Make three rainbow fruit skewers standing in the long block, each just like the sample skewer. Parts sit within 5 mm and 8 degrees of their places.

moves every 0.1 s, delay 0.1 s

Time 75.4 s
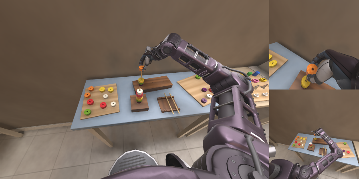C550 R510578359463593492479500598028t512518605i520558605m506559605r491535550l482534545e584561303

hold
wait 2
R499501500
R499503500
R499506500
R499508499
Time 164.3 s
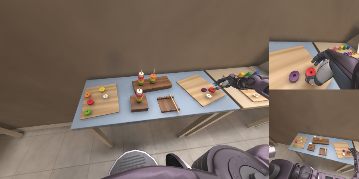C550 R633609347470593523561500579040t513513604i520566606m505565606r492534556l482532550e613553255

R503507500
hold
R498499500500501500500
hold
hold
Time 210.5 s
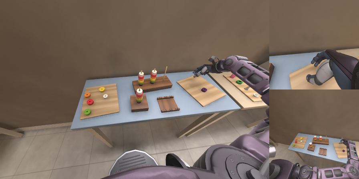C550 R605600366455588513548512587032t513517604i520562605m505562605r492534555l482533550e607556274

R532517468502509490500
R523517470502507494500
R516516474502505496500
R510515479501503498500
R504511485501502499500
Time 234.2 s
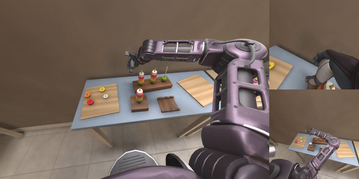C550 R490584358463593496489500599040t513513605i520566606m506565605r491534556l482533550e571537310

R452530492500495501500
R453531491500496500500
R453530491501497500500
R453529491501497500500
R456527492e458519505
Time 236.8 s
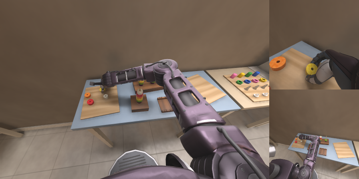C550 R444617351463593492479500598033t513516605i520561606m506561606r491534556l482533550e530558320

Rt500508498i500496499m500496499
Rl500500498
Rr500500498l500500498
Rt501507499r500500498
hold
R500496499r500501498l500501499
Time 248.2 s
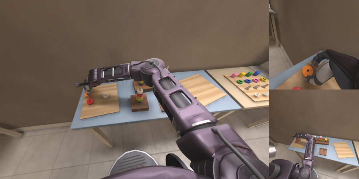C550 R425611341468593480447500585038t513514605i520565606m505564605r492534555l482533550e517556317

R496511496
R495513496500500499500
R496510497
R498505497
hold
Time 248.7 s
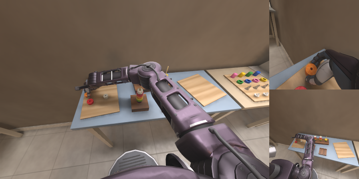C550 R423616340469593480447500585038t513514605i520565606m505564605r492534555l482533550e515559317

R500500499
hold
Rt500505500i500494500m500495500
hold
Rt500505500i500494500m500495500
Rt499500500i500499500m500495500
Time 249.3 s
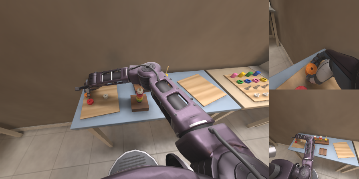C550 R423616340469593480447500585031t513517605i520561606m505560605r492534555l482533550e514559317

Rt500503499i499497499m500499499
Rt500507498i499496499m500499499r500500498l500500499
Rt501507499l501500498
Rr500500497
Rm500498500l501500498
Rr500500498
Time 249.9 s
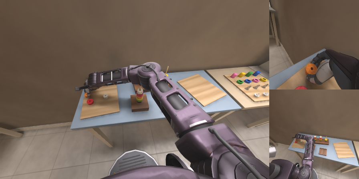C550 R423616339469593480447500585029t513518604i520559605m505560605r492534553l483533548e514559317

Rr500501498l500500498
R500495499t500506499l500501499
R501488499l500501499
R509478501r500500499
R521468504500501500500
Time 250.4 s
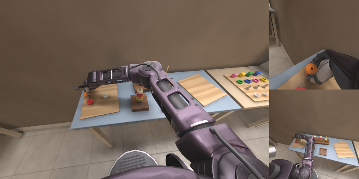C550 R424613340469593480447500585029t513518604i520559605m505559605r492535551l482534546e515558317

R534466507500503500500e534475508
R543471508500505500500e543475506
R548476509500507500500e546481504
R550479510499508500500e546486501
R551479511499509500500e546485498
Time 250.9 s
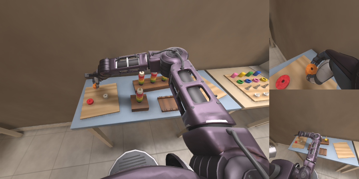C550 R444598344466593483455500589029t513518604i520559605m505559605r492535550l482534545e533547320

R550480510500510499500e546484494
R550479509500510499500e543487492
R550480509500510499500e543488489
R550480510500510500500e541490487
R549479510500509500500e540490484
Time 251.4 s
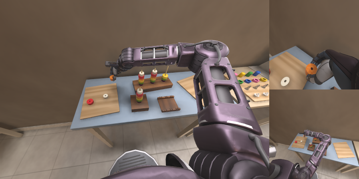C550 R471587350464593490472500596029t512518604i520559605m505559605r492535550l482534545e557540316

R549479510500509499500e539491482
R549479510500510499500e536493481
R550481510500510500500e534495480
R550484510499510500500
R551490510499510499500
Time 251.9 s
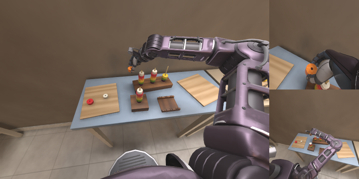C550 R498577356462593496489500599029t512518604i520559605m505559605r492535550l482534545e577536307

R552495511500510499500
R552499511500509500500
R552501511500509500500
R553503511500509499500e524508477
R552504511500507499500e520508479
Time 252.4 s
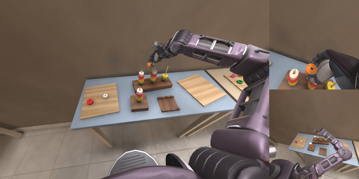C550 R526575362462593502507501600029t512518604i520559605m505559605r492535550l482534545e592540295

R550504510500505500500e518509480
R546503509501503500500e514507483
R537502508501502499500
R524501505
R513501503
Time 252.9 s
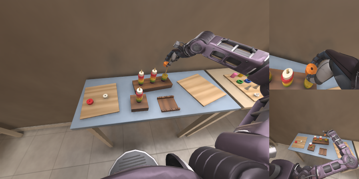C550 R550577367463593505513500599029t512518604i520559605m505559605r492535550l482534545e600543286

R504500501
hold
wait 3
R498499499
hold
R498499499
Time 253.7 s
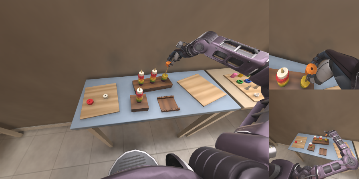C550 R552577368463593505514500599029t512518604i520559605m505559605r492535550l482534545e601544285

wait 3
Rt501506499m500497499
hold
hold
R500501499
R500502499
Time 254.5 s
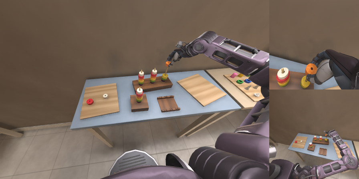C550 R552577368463593505514500599029t513518604i520559605m505559605r492535550l482534545e601544285

R500502499
R499502499
R499504499
R499507499
R499513499
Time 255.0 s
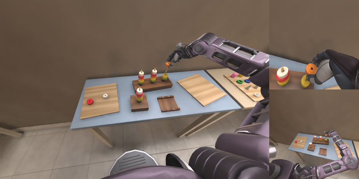C550 R552579368463593505514500599029t513518604i520559605m505559605r492535550l482534545e601544285

R499518499
R500524499
R500529499
R499528499
R499521499
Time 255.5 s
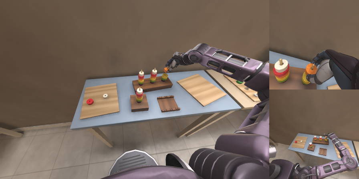C550 R552590367463593505514500599029t513518604i520559605m505559605r492535550l482534545e602548284

R499513499
R499507499
hold
hold
hold
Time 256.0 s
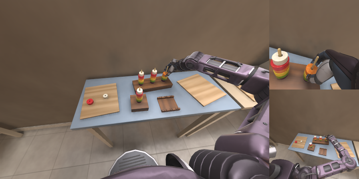C550 R552597367463593505514500599029t513518604i520559605m505559605r492535550l482534545e601549285

Rt500503500i500498500m500499500
Rt501500500i500499500m500499500
Rt500498500i500502500m500502500
Rt500496500i500504500m500504500
Ri500504500m500504500
Rt500498500i500503500m500503500r500500501l500500501
Rm500502500r500500502l500499502
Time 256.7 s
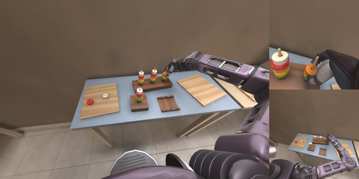C550 R552597367463593505514500599036t513514605i520563606m505563605r492535550l482534545e601549285

hold
R501496499r500500502l500499502
R503489499l500499502
R508477498i500501500m500501500r500500502l500500501
R513463497l500500501
R512455496500498500500r500500502l500500501
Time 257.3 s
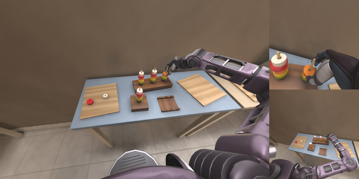C550 R554592367463593505514500599038t513514605i520565606m505565605r492534553l482532549e602549283

R506455494500497500500e502487494
R489465491499496500500e499487499
R469479488500495500500r500499501
R454492486500493500500
R448500485500492500500
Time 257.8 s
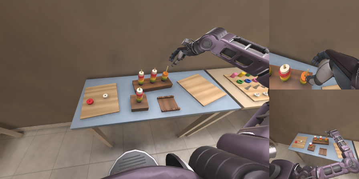C550 R552573363463593503508500600039t513514605i520565606m505565605r492534555l482532550e602543282

R446503485500491500500
R446504485500491500500
R447503485500491500500
R447503485500491501500e479489521
R447504485500491501500e476489522
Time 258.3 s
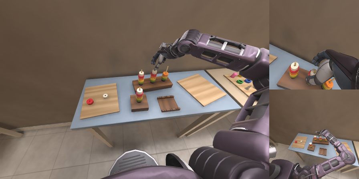C550 R525574356463593497492500600039t513514605i520565606m505565605r492533556l482532550e596540291

R447503485500492500500
R447505485500491500500
R447508485500491500500
R449512485500491501500
R450517484500491501500e467501521
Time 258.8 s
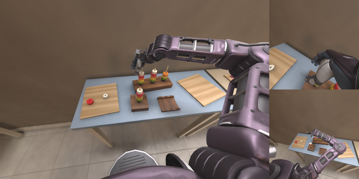C550 R497577348464593491476500597039t513514605i520565606m505565605r492533556l482532550e581536304

R452521484500492500500
R453524484500492500500
R454526484500491500500
R454526483500491501500
R455525483500492501500e460515513
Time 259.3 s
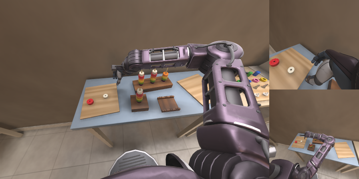C550 R472589340466593485461500592039t513514605i520565606m505565605r492533556l482532550e563540315

R455525484500492500500e460512510
R454526484500493500500e457516508
R454526484501494500500e457518505
R457524484501496500500
R460522485500498500500
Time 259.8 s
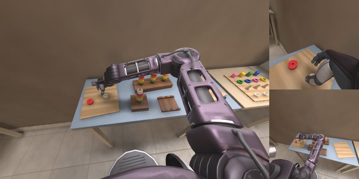C550 R448602332468593480449501586039t513514605i520565606m505565605r492533556l482532550e540548320

R468517488500499501500
R479511491
R488506495
hold
hold
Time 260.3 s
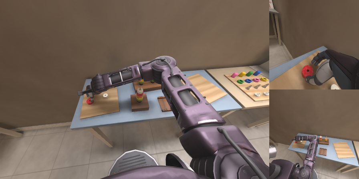C550 R433610327468593480447500585039t513514605i520565606m505565605r492533556l482532550e526555319

hold
hold
hold
R501500499
hold
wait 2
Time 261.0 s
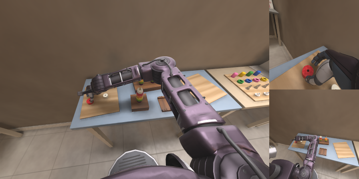C550 R433610327468593480447500585039t513514605i520565606m505565605r492533556l482532550e526555319

R497505497
R496511496
R495512496
R496510497
R498505497
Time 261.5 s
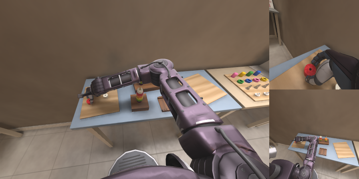C550 R432614326468593480447500585039t513514605i520565606m505565605r492533556l482532550e525558319

R499502498
Re498496499
hold
hold
Rt500505500i500494500m500495500
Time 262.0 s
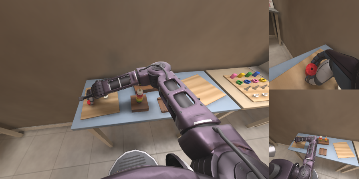C550 R431618326468593480447500585039t513514605i520565606m505565605r492533556l482532550e524560319

hold
Rt499505500i500494500m500495500
Rt500501500i500498500m500499500
Rt500506499i499497499m500498499r500500499
Rt501507499r500500497l501501498
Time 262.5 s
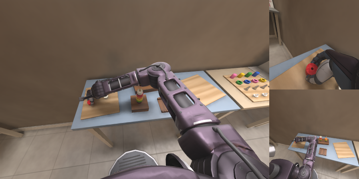C550 R432618326468593480447500585033t513516605i520561606m505561605r492533556l482532550e524560319

Rt501508498i500496499m500497499
Rt501507499r500500497
Rl500500498
Rr500500498
hold
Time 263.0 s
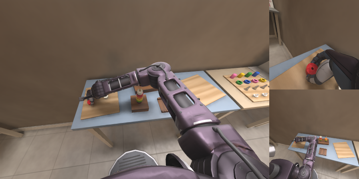C550 R432618326468593480447500585031t513517604i520560605m505561605r492534552l482533547e524560319

R500498499
R500491499r499501499l500501499
R501481500
R503466500500501500500
R504453500500502500500
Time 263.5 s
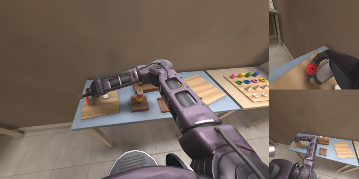C550 R432612326468593480447500585031t513517605i521560605m505561605r491534550l482534545e525558319

R505446500500503499500e507464500
R506445501500505499500e507462498
R511445502500507500500e509462496
R518451505500508500500
R532464510500508500500
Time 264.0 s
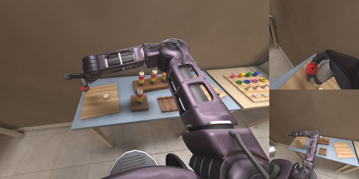C550 R437584328467593483455500589031t513517605i521560605m505561605r491534550l482534545e529539319

R544479514500509500500
R551491517500509500500e546494497
R552498517500509500500e546499495
R552500517500509499500e547501492
R552501517500509499500e547502489
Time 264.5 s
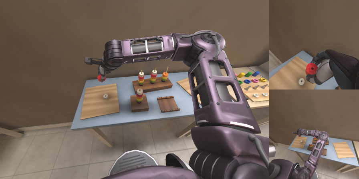C550 R461576336464592489470500596031t513517605i521560605m505561605r491534550l482534545e550533317

R552500517500509499500
R552500517500509499500
R552500517500509499500
R552500518500509500500
R551500517500509500500e536505479
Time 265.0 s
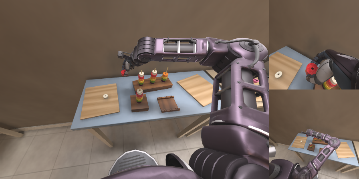C550 R489576346463593495487500599031t513517605i521560605m505561605r491534550l482534545e573536309

R551500517500509499500e533505478
R551499517500509499500e531506477
R551500517500509499500e527508478
R552500517500509500500e526509477
R552500518501508500500e522507478
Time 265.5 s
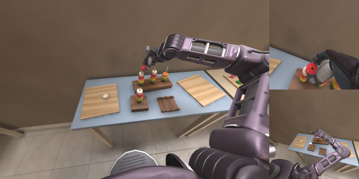C550 R517576355463593501503500600031t513517605i521560605m505561605r491534550l482534545e590540297

R552500518501507499500
R551500517500505499500
R548502516500504500500
R542504515t502507499i499496499r500501499
R530504511
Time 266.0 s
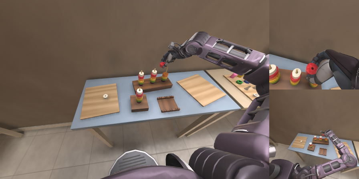C550 R545577365463593505513500599031t513517605i521560605m505561605r491534550l482534545e599544287

R518503506
R507501502
R502500500
hold
hold
hold
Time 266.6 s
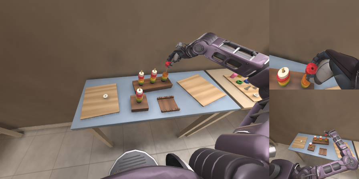C550 R552578367463593505513500599031t514517605i520560605m505561605r491535550l482534545e601546285

hold
R498499499
R497499499
Rt500507499
hold
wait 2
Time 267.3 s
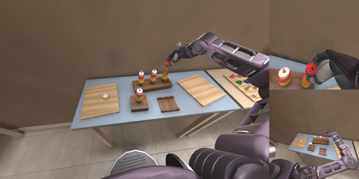C550 R551578367463593505513500599031t514517605i520560605m505561605r491535550l482534545e601546285

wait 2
R500501500
R501502500
R501503499
R500502499
R499504499
R499507499
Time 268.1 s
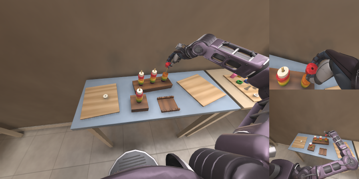C550 R552579367463593505513500599031t514517605i520560605m505561605r491535550l482534545e601546285

R499515499
R499522499
R499526499t499507499
R499525499
R499517499
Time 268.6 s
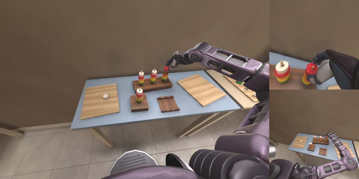C550 R552589367463593505513500599031t513517605i520560605m505561605r491535550l482534545e602549284

R499508499
R499503499
hold
hold
Rt501505499i500497500m500498500
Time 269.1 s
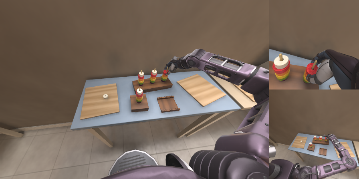C550 R552594367463593505513500599031t512517605i520560605m505561605r491535550l482534545e602550285

Rt500502500i500499500m500499500
Rt500499500i500501500m500501500
Rt500497500i500503500m500503500
Rt500496500i500504500m500504500
hold
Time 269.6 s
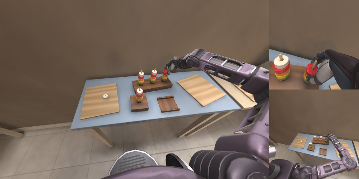C550 R552594367463593505513500599035t512515605i520562605m505563605r491535550l482534545e602550285

Rr500500502l500500501
Rr500498503l500499503
R500498499i500501500
R502492499r500499503l501499502e500495499
R506483499t500501500i500499500m500499500r500500503l501499502
R510469498t501506499i499497499m500497499r500501502
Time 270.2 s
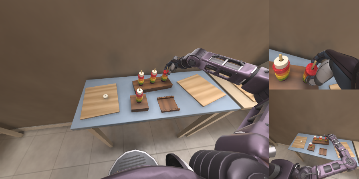C550 R552593367463593505513500599040t512513605i520565605m505566605r492533553l482533548e602549284

R512459496t500504500i500496500m500496500r500501502
R500460492t500504500i500498500m500498500r500501500
R483467489500499499500t500499500i500501500m500501500r500500501
R465481487500498499500t500504500i500498500m500498500r500500499
R452494485500497500500t500499500i500499500m500499500r500499500
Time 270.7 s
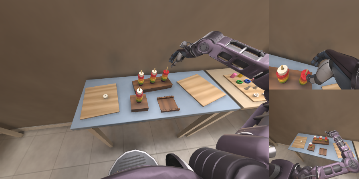C550 R553575365463593505513500599033t513517604i520562605m505563605r492534555l482532550e602545283

R447501485t500499500e488492516
R446503485499498500500t500499500r500500501e485490519
R446503485500497500500e482490521
R447504485500497500500
R447503484500497500500
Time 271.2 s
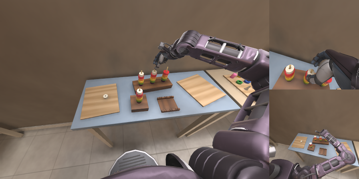C550 R527575357463593503509500600032t513517604i520561605m505561605r492534556l482532550e595541292

R447503484500497500500
R447503485e468491525
R447503485500498501500e464491524
R447504484500497500500e461492523
R447506484500497500500e459495522
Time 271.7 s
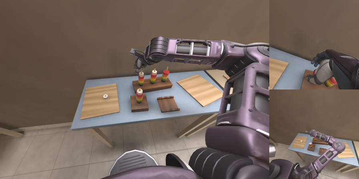C550 R499576349463593502505500600032t513517604i520561605m505561605r492534556l482532550e579537305

R450514485500497500500e459501520
R453523486500497500500e460508518
R459533487500497500500e462516516
R465538488e467520513
R468542488500498501500e469526511
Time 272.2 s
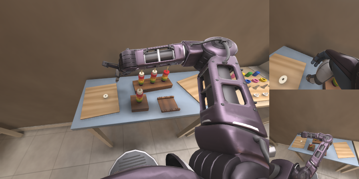C550 R476584343463593500500500600032t513517604i520561605m505561605r492534556l482532550e558538316

R469543489e469528509
R471540490e470526506
R474536490501499500500e472524504
R481525493
R488515495
